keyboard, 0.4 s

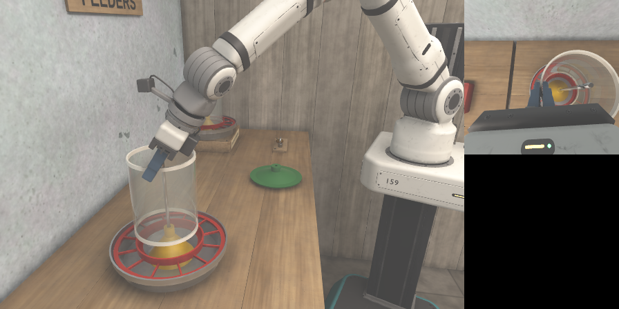R -160 264 570, -55 84 4, 8 0 100, 4. Base. Camera 1296, 0 37 93, 100 1 0

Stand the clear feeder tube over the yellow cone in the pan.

> f6 x4
